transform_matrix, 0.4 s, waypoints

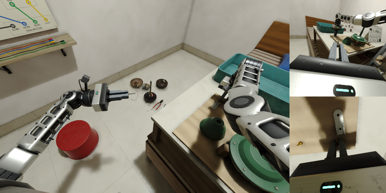R 574 -341 24, 0 0 -100, 60 80 0, 10. L 430 136 150, 28 -96 0, -96 -28 0, 9. Base. Head 8 49. Camera 117 11 512, 65 10 -75, 15 -99 0
right matrix: -0.800 0.599 -0.001 0.574 0.599 0.800 -0.001 -0.341 0.000 -0.002 -1.000 0.024; gripper: 0.010
left matrix: 0.002 -0.961 0.278 0.430 -0.001 -0.278 -0.961 0.136 1.000 0.002 -0.001 0.150; gripper: 0.009
base: 0.000 0.000 0.000
head: 0.146 0.851

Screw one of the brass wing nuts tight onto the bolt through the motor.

right matrix: -0.801 0.599 -0.002 0.581 0.599 0.801 -0.001 -0.337 0.001 -0.002 -1.000 0.075; gripper: 0.000
left matrix: 0.002 -0.961 0.278 0.430 -0.001 -0.278 -0.961 0.136 1.000 0.002 -0.001 0.151; gripper: 0.000
head: 0.144 0.850
